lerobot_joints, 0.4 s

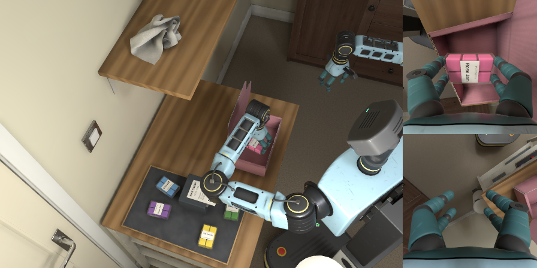R joints 102 66 -91 111 98 -98 -45, 438 -283 212, 0 0 -100, 0 100 0, 54, tips 19 -35 131, 19 35 131, -19 35 131, -19 -35 131. L joints 74 35 -74 107 -101 100 92, 435 103 126, -1 1 -100, 92 38 -1, 78, tips 19 47 131, 19 -48 131, -19 -47 131, -19 47 131. Torso joints 695. Base. Camera -135 630 1517, 45 -23 -86, -56 -83 -7
{"right_j1.pos": 101.7, "right_j2.pos": 66.5, "right_j3.pos": -90.8, "right_j4.pos": 111.2, "right_j5.pos": 97.9, "right_j6.pos": -97.7, "right_j7.pos": -44.8, "right_grip.pos": 48, "right_thumb_x.pos": 18.6, "right_thumb_y.pos": -34.8, "right_thumb_z.pos": 130.7, "right_index_x.pos": 18.6, "right_index_y.pos": 35.3, "right_index_z.pos": 130.9, "right_middle_x.pos": -18.6, "right_middle_y.pos": 35.1, "right_middle_z.pos": 130.8, "right_ring_x.pos": -18.6, "right_ring_y.pos": -35.3, "right_ring_z.pos": 130.9, "left_j1.pos": 73.5, "left_j2.pos": 35.4, "left_j3.pos": -74.3, "left_j4.pos": 107.3, "left_j5.pos": -100.8, "left_j6.pos": 100.2, "left_j7.pos": 91.7, "left_grip.pos": 70, "left_thumb_x.pos": 18.7, "left_thumb_y.pos": 47.0, "left_thumb_z.pos": 130.8, "left_index_x.pos": 18.6, "left_index_y.pos": -47.6, "left_index_z.pos": 131.1, "left_middle_x.pos": -18.6, "left_middle_y.pos": -47.3, "left_middle_z.pos": 131.1, "left_ring_x.pos": -18.6, "left_ring_y.pos": 47.3, "left_ring_z.pos": 131.0, "t1.pos": 694.8, "forward.pos": 0.0, "left.pos": 0.0, "turn_left.pos": 0.0}

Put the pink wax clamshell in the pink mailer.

{"right_j1.pos": 101.7, "right_j2.pos": 66.6, "right_j3.pos": -90.7, "right_j4.pos": 111.3, "right_j5.pos": 98.0, "right_j6.pos": -97.6, "right_j7.pos": -44.7, "right_grip.pos": 48, "right_thumb_x.pos": 18.6, "right_thumb_y.pos": -35.0, "right_thumb_z.pos": 130.7, "right_index_x.pos": 18.6, "right_index_y.pos": 35.4, "right_index_z.pos": 130.8, "right_middle_x.pos": -18.6, "right_middle_y.pos": 35.4, "right_middle_z.pos": 130.8, "right_ring_x.pos": -18.6, "right_ring_y.pos": -35.4, "right_ring_z.pos": 130.8, "left_j1.pos": 77.3, "left_j2.pos": 14.2, "left_j3.pos": -75.8, "left_j4.pos": 79.8, "left_j5.pos": -104.4, "left_j6.pos": 98.3, "left_j7.pos": 96.8, "left_grip.pos": 57, "left_thumb_x.pos": 18.7, "left_thumb_y.pos": 34.2, "left_thumb_z.pos": 130.8, "left_index_x.pos": 18.6, "left_index_y.pos": -25.4, "left_index_z.pos": 130.1, "left_middle_x.pos": -18.6, "left_middle_y.pos": -24.7, "left_middle_z.pos": 129.9, "left_ring_x.pos": -18.6, "left_ring_y.pos": 24.2, "left_ring_z.pos": 129.8, "t1.pos": 694.8, "forward.pos": -0.1, "left.pos": -0.2, "turn_left.pos": 0.0}
